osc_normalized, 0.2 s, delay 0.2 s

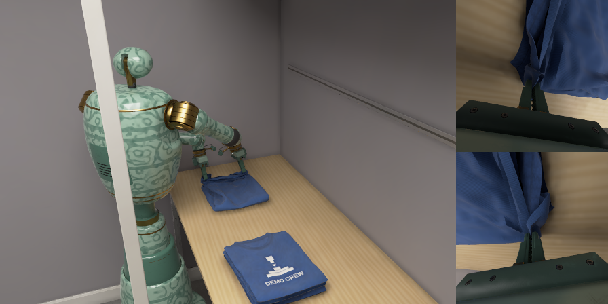R 541 -252 57, 3 -30 -95, 68 71 -21, 3. L 388 -102 59, -7 -21 -97, -68 -70 20, 4. Base. Camera -1290 -1130 1072, 81 43 -41, 45 -89 -4

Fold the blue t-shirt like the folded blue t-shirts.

[-0.001, 0.000, -0.002, 0.000, 0.000, 0.000, 0.98, 0.003, 0.002, -0.007, -0.004, -0.001, 0.000, 1.00, 0.000, 0.000, 0.000]
